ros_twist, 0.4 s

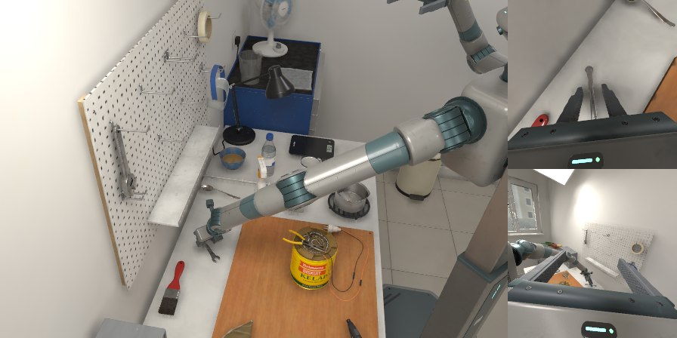R 526 -87 1553, -2 100 -7, 100 2 -3, 128. L 591 709 768, 50 -2 -87, -5 -100 0, 46. Camera -439 1258 2052, 63 -47 -62, -57 -82 3

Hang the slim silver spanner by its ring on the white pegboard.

right_twist: {linear: {x: 0.000, y: 0.000, z: 0.000}, angular: {x: 0.00, y: 0.00, z: 0.00}}
right_gripper: {position: 0.128}
left_twist: {linear: {x: 0.000, y: -0.001, z: 0.000}, angular: {x: 0.00, y: 0.00, z: 0.00}}
left_gripper: {position: 0.006}
